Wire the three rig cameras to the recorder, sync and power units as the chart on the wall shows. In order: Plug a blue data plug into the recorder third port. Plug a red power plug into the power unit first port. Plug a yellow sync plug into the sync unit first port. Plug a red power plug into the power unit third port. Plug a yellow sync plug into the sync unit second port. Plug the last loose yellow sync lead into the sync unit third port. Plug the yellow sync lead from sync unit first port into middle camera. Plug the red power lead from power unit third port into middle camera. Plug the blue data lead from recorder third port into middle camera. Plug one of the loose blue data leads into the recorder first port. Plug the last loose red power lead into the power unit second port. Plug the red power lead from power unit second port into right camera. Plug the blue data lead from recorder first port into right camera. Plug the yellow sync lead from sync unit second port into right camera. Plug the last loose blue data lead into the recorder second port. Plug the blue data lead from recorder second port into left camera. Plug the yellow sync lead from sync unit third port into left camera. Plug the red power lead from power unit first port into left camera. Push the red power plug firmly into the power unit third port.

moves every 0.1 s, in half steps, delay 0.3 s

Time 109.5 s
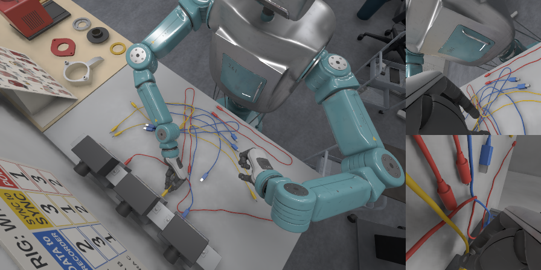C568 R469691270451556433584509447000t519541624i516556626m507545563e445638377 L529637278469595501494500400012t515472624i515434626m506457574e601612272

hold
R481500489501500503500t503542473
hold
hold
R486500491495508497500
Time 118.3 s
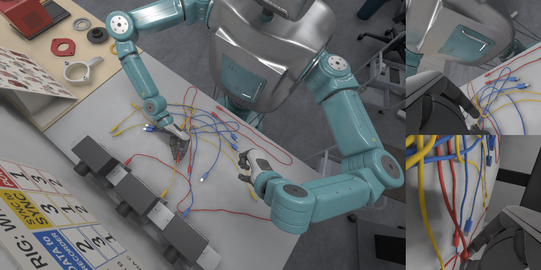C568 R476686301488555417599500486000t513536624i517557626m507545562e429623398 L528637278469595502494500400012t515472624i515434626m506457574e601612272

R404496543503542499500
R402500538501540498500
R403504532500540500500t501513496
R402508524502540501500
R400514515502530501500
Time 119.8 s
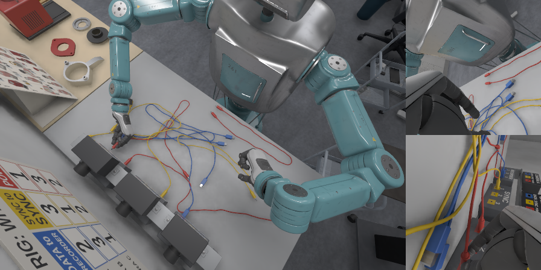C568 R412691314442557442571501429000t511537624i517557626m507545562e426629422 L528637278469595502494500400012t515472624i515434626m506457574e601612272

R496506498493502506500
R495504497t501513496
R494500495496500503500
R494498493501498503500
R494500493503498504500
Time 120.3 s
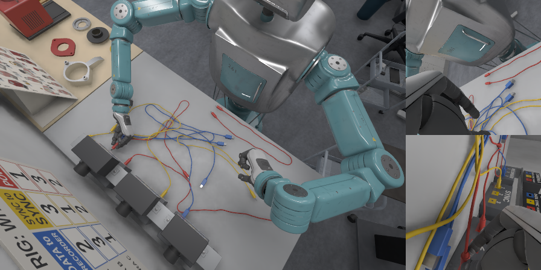C568 R412691314440555442570500429000t511537624i517557626m507545562e427633423 L528637278469595502494500400012t515472624i515434626m506457574e601612272

hold
R496502498t502515495i502483494
Rt503517494i503481492
Rt504519493i503479491
Rt507512495
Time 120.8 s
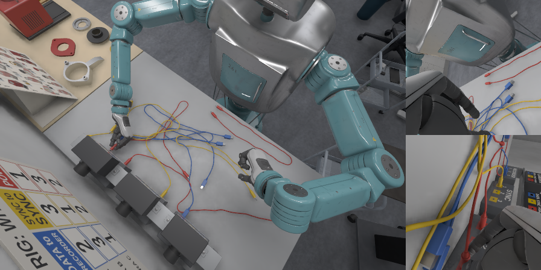C568 R411691313440554441571502429000t510537624i517557626m507545562e427633422 L528637278469595502494500400012t515472624i515434626m506457574e601612272

Rt507504498i500493496m500499503
Rt506491502i498506501m500498507
Rt505483503i497516502m500501508
Rt504484503i497516502m500500509
Ri498511501
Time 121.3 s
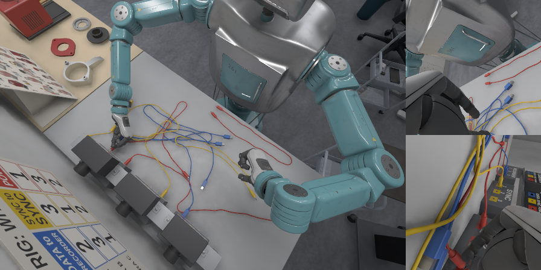C568 R411691312440554441571502429000t510546621i519549623m507545563e427633422 L528637278469595502494500400012t515472624i515434626m506457574e601612272

Rt501495500
Rt501498500
hold
hold
hold
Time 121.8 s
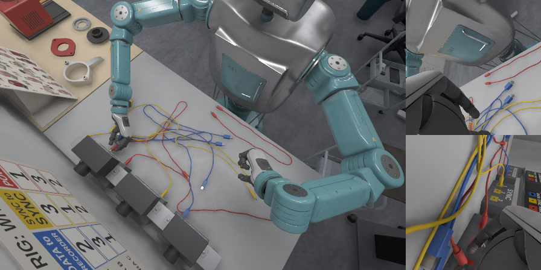C568 R410691313439554441571502429011t515528624i516566625m507544574e427633422 L528637278469595502494500400012t515472624i515434626m506457574e601612272

R500506500498494499500
R497512501496488500500
R497514501496484500500
R497512501497484501500
R497506501
hold
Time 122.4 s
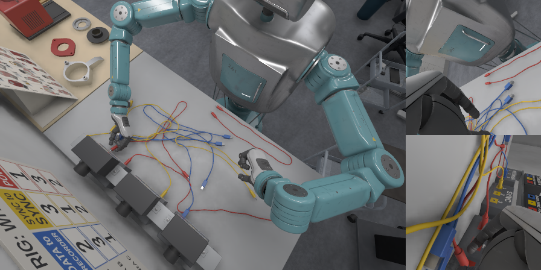C568 R410692312442553438573501432013t515527624i516566625m507544575e427632421 L528637278469595502494500400012t515472624i515434626m506457574e601612272

hold
hold
R502502501t500505500i500495500
hold
Rt500505500i500495500
R499500502t500504500i500495500
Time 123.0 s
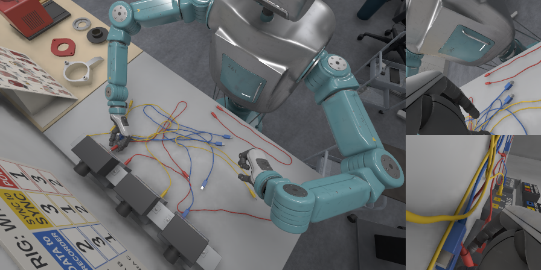C568 R410694312446552433578500438012t515527624i516566625m507544575e426631419 L528637278469595502494500400012t515472624i515434626m506457574e601612272

Rt500504500i501495500
Rt500504500i501494500
Rt500504498i501494498m500500499
Rt501516494i502483493m500500497
Rt503527488i505473486
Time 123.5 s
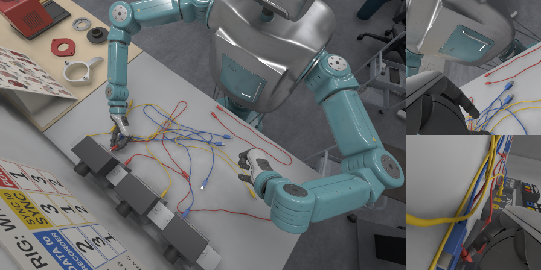C568 R410694313446552433578500438003t515534625i516559626m507544575e427631419 L528637278469595502494500400012t515472624i515434626m506457574e601612272

Rt504531486i506471484m500500497
Ri506471484m500500497
Ri506471485m500500497
Rt505530486m500500497
Rm500500497
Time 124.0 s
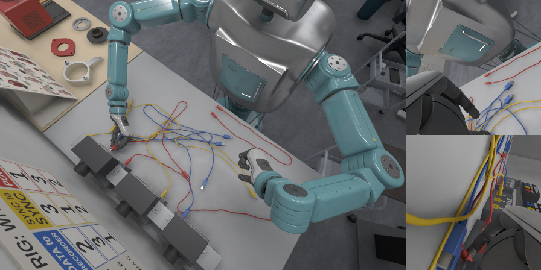C568 R410694313446552433578500437000t515535624i516556625m507544571e427631419 L528637278469595502494500400012t515472624i515434626m506457574e601612272

hold
Rm500500497
hold
Rm500500497
hold
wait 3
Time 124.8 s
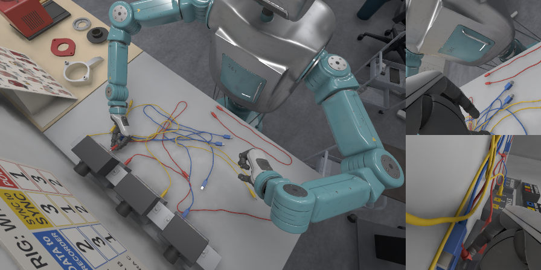C568 R410694313446552433578500437000t515536624i516557625m507544564e426631419 L528637278469595502494500400012t515472624i515434626m506457574e601612272

R503496499511500490500
R506490501523502480500
R504484500528504478500
R504488502529504476500
R501486503529504476500
R500486504527506480500e516444448
R501492503519504487500e510474474
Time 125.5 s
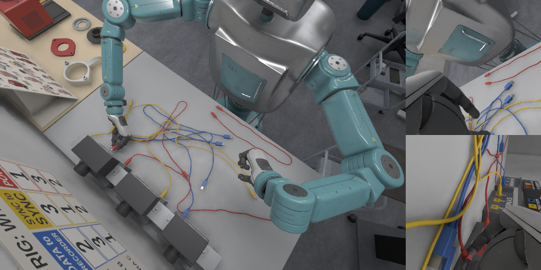C568 R411693313452566442577500437000t515536624i516557625m507544564e426618412 L528637278469595502494500400012t515472624i515434626m506457574e601612272

R501500503e503494493
hold
R500500500
hold
R497502496496504503500
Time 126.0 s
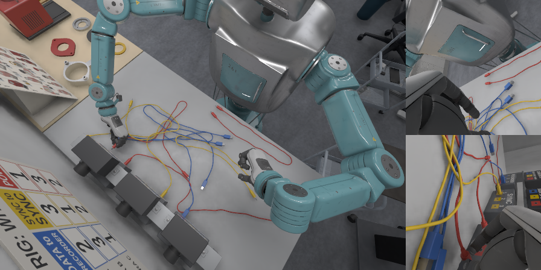C568 R412691314461581457575501434000t515536624i516557625m507544564e429606401 L528637278469595502494500400012t515472624i515434626m506457574e601612272

R494502493496508505500
R494500493496508503500
R494500493
R493500492502498501500e501506494
R493498492503494504500
